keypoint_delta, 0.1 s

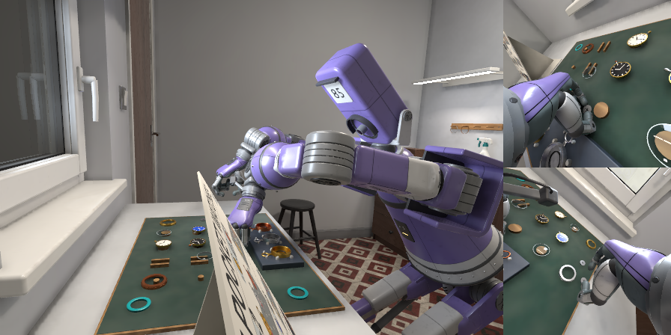R -72 253 965, -1 100 -1, -93 -1 -38, 15, tips 18 26 106, 17 69 108, 6 44 74, -10 40 66. L -27 329 719, 0 100 0, 39 0 92, 7, tips 18 -30 107, 18 -60 108, 6 -44 74, -10 -40 66. Base. Camera 1114, 0 15 99, 100 -3 0

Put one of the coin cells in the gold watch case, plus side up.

R500500500504500502496500498t500500500i500500500m500500500r500500500 L500500500497500493503500507t501495498i500504498m500500497r500500497 B500500500
